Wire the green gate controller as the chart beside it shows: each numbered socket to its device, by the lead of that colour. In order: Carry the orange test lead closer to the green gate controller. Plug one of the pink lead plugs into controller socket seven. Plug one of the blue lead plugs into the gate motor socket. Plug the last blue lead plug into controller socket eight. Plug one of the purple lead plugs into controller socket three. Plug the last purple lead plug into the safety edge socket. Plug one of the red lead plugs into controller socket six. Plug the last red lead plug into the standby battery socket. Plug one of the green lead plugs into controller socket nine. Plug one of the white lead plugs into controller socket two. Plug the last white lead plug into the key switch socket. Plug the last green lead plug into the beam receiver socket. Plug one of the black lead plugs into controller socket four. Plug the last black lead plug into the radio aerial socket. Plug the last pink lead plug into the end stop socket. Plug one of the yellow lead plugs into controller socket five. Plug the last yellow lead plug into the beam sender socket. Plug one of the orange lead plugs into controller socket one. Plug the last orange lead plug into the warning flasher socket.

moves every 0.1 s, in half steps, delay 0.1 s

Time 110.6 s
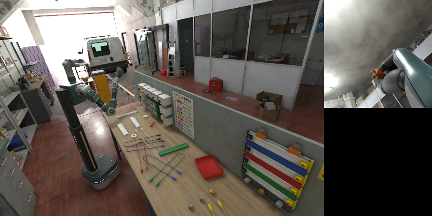C526 R361585725480457588570431482000t511544622i517550624m507545563r490543556l478542551e337687638

R464550480498446486500
R462552478495448485500e502494455
R459552477493448485500e507488460
R457550475491448483500
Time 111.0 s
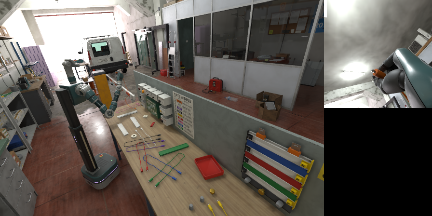C526 R353596720445462574565424510000t511544622i517550624m507545563r490543556l478542551e336687628

R457550473491448481500
R454552472490450479500
R452552472490452475500
R450552470487452474500e531470480
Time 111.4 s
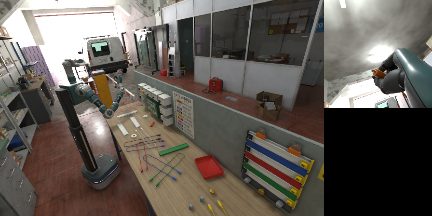C526 R344608713418475551547419536000t511544622i517550624m507545563r490543556l478542551e340682620

R448550469488454470500
R445550467490456467500
R445552465491458463500
R443552464495462460500
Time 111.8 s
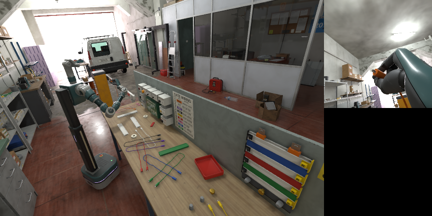C526 R333620706402497522515417553000t511544622i517550624m507545563r490543556l478542551e346676617

R443552464499466458500
R452562458498472454500e519474491
R467574451495478452500e513472473
R492588445493492450500e507464446
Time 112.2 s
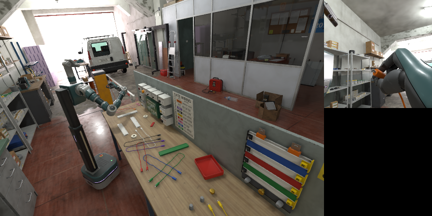C526 R322633697404526497477420555000t511544622i517550624m507545563r490543556l478542551e351670615

R512598443493504450500e497458427
R522604439489510451500e488458419
R522604441485512452500e480462422
R524604443483514452500e471472428
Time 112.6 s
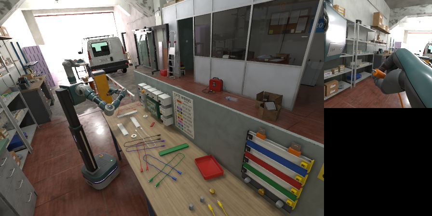C526 R325654685418557494451436559000t511544622i517550624m507545563r490543556l478542551e351662602

R526604442481516453500e462480434
R528604440480518455500e454490437
R530602440480518457500e451494444
R534602441480518459500e448498450
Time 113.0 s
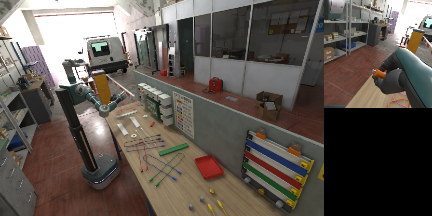C526 R332678673440580494442463573000t511544622i517550624m507545563r490543556l478542551e343658587

R536602441480520459500e445500455
R536602441483518460500e436516463
R533602443486516466500e438520470
R520600452492510477500e448518481
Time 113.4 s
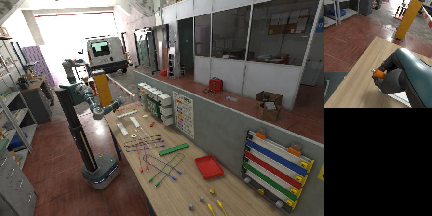C526 R340700660464593489446489584000t511544622i517550624m507545563r490543556l478542551e331659578

R505594460496504489500
R495574474
R493550483
R495526493500500498500
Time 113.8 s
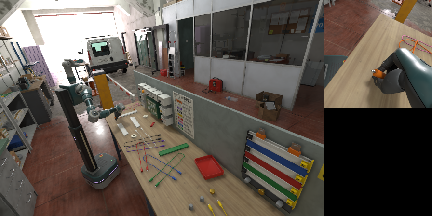C526 R343719651473595487450498586000t511544622i517550624m507545563r490543556l478542551e322663575

hold
hold
hold
hold
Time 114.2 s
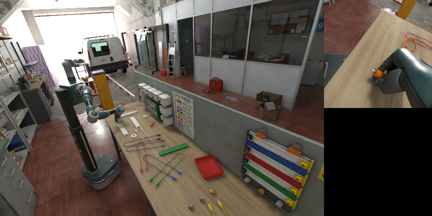C526 R343722650474596487450498586000t511544622i517550624m507545563r490543556l478542551e321663575

hold
R500498502
R501498504
hold
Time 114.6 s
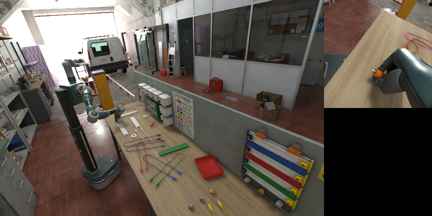C526 R343722650474596487450498586000t511544622i517550624m507545563r490543556l478542551e321663575

hold
hold
Rt507509497i501492497
Rt499500500i500499500
Rt500499500i500501500
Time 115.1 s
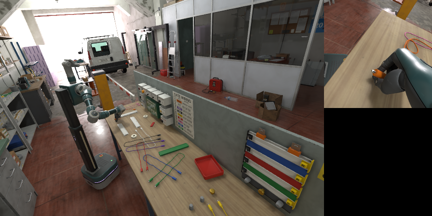C526 R343722650474596487450498586000t510544622i517550625m507545563r490543556l478542551e322663575

Rt501498500i500501500
Rt502498500i500502500
Rt502497500i500503500
Rt503490501i498511500m500500502r500500503l500499503
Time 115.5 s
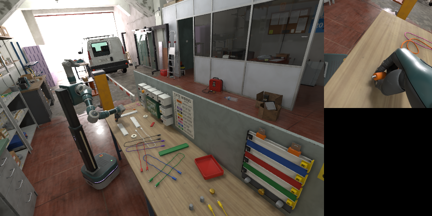C526 R343722650474596487450498586000t509541622i517552625m507545563r490543556l478542551e322663575

Rt504484502i498516500m500499507r500499504
Rt503481502i498519501m500500506r500498507l501498506
Rt503486501m500500503
Rm500499504r500500503l500500503
